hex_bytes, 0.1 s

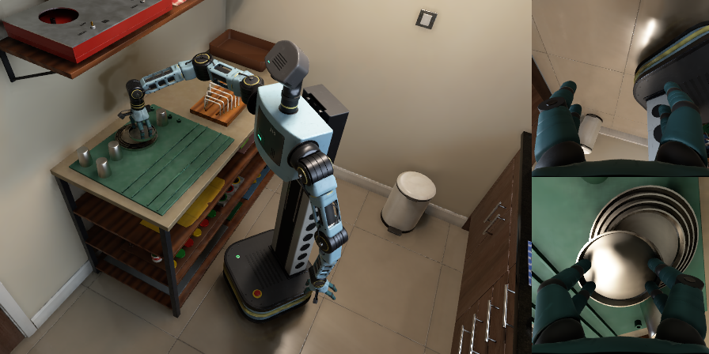R -453 1209 1416, 0 100 1, -60 -1 80, 74, tips 18 -46 131, 19 44 131, -19 45 132, -19 -45 131. L 409 1647 891, 25 95 19, -94 19 29, 112, tips 19 66 131, 19 -66 131, -19 -66 131, -19 66 131. Base. Camera 2128, 7 72 69, 100 -10 0

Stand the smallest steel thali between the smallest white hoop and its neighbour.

7AE7618028148058DC1D8800800800800800800800800800800800800800800800800800800000800800800800800800800800800800800800800800800
